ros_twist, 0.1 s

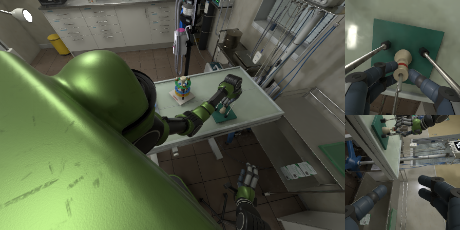R 408 -72 197, 90 40 -17, 16 7 99, 49, tips 0 -34 145, 12 33 146, -12 33 146. L 724 253 110, -4 2 -100, 95 -30 -5, 13, tips 0 15 145, 12 -15 146, -12 -14 147. Base. Head 52 57. Camera 77 56 812, 34 43 -84, 79 -62 0

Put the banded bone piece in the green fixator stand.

right_twist: {linear: {x: 0.000, y: 0.000, z: 0.000}, angular: {x: 0.00, y: 0.00, z: 0.00}}
right_gripper: {position: 0.049}
right_thumb: {thumb_x: 0.000, thumb_y: 0.000, thumb_z: 0.000}
right_index: {index_x: 0.000, index_y: 0.000, index_z: 0.000}
right_middle: {middle_x: 0.000, middle_y: 0.000, middle_z: 0.000}
left_twist: {linear: {x: -0.005, y: -0.006, z: -0.004}, angular: {x: 0.00, y: 0.00, z: 0.00}}
left_gripper: {position: 0.000}
left_thumb: {thumb_x: 0.000, thumb_y: 0.000, thumb_z: 0.000}
left_index: {index_x: 0.000, index_y: 0.000, index_z: 0.000}
left_middle: {middle_x: 0.000, middle_y: 0.000, middle_z: 0.000}
cmd_vel: {linear: {x: 0.000, y: 0.000}, angular: {z: 0.00}}
head: {pan: 0.00, tilt: 0.00}
